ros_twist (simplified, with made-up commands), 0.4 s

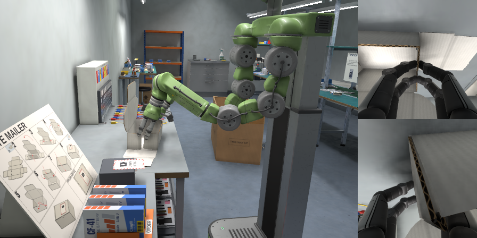R 580 -189 39, 63 3 -77, 17 97 18, 12, tips 18 -12 141, 18 16 143, -18 16 145, -18 -8 141. L 592 22 72, 35 -7 -94, 19 98 0, 0, tips 18 6 146, 18 -6 146, -18 -5 145, -18 4 144. Base. Camera 639 1259 478, -16 -95 -26, -99 16 3

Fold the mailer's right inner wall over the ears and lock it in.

right_twist: {linear: {x: 0.000, y: 0.000, z: 0.006}, angular: {x: 0.16, y: -0.05, z: -0.01}}
right_gripper: {position: 0.000}
right_thumb: {thumb_x: 0.000, thumb_y: 0.000, thumb_z: 0.000}
right_index: {index_x: 0.000, index_y: 0.000, index_z: 0.000}
right_middle: {middle_x: 0.000, middle_y: -0.004, middle_z: -0.003}
right_ring: {ring_x: 0.000, ring_y: 0.000, ring_z: 0.000}
left_twist: {linear: {x: 0.000, y: 0.000, z: 0.000}, angular: {x: 0.00, y: 0.00, z: 0.00}}
left_gripper: {position: 0.000}
left_thumb: {thumb_x: 0.000, thumb_y: 0.000, thumb_z: 0.000}
left_index: {index_x: 0.000, index_y: 0.000, index_z: 0.000}
left_middle: {middle_x: 0.000, middle_y: 0.000, middle_z: 0.000}
left_ring: {ring_x: 0.000, ring_y: 0.000, ring_z: 0.000}
cmd_vel: {linear: {x: 0.000, y: 0.000}, angular: {z: 0.000}}
